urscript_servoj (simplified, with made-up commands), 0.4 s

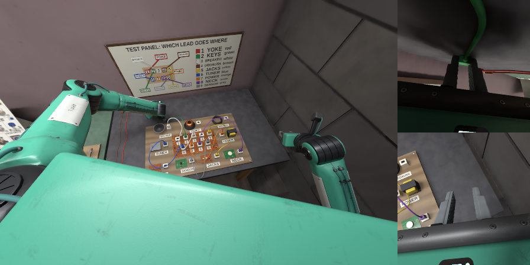R joints 0 35 -7 138 18 -86 -158, 499 -303 239, 70 0 -71, 10 -99 10, 30. L joints 72 38 -124 70 36 -71 -46, 666 499 15, 32 72 -61, -91 41 0, 17. Torso joints 781. Base. Camera 123 14 738, 52 11 -85, 20 -98 0
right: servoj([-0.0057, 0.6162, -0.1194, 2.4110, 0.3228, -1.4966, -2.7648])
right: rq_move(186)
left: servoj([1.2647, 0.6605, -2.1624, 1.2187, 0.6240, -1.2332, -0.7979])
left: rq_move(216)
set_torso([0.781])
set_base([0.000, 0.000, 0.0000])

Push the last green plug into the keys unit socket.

right: servoj([-0.0070, 0.6167, -0.1185, 2.4121, 0.3231, -1.4963, -2.7646])
left: servoj([1.2983, 0.6912, -2.1559, 1.2850, 0.6352, -1.2635, -0.8130])
left: rq_move(255)
set_base([0.000, 0.000, 0.0002])
